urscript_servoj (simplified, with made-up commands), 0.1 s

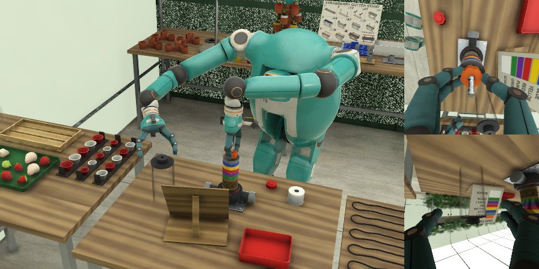R joints 59 49 -35 71 98 -46 -132, 678 -171 147, 53 68 -51, -79 61 0, 109, tips 0 -64 146, 12 62 147, -12 62 147. L joints 103 35 -76 58 -83 91 65, 590 87 200, 0 -1 -100, 94 34 0, 29, tips 0 24 145, 12 -22 146, -12 -22 146. Torso joints 473. Base. Camera 1661 781 975, -69 -53 -49, -61 79 1
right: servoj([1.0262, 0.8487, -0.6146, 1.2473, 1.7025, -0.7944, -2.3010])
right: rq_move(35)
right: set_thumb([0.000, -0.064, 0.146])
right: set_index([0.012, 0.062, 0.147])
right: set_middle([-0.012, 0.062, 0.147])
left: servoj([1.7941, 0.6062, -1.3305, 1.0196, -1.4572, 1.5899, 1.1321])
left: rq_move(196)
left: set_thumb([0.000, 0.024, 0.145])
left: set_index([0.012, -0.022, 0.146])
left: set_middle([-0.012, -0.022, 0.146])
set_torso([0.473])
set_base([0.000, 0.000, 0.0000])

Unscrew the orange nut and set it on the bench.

right: servoj([1.0246, 0.8499, -0.6155, 1.2516, 1.7007, -0.7929, -2.2975])
right: rq_move(34)
right: set_thumb([0.000, -0.063, 0.146])
right: set_index([0.012, 0.063, 0.147])
right: set_middle([-0.012, 0.063, 0.147])
left: servoj([1.7995, 0.6173, -1.3442, 1.0388, -1.4482, 1.5829, 1.6379])
left: rq_move(225)
left: set_thumb([0.000, 0.000, 0.136])
left: set_index([0.012, -0.005, 0.141])
left: set_middle([-0.012, -0.005, 0.141])
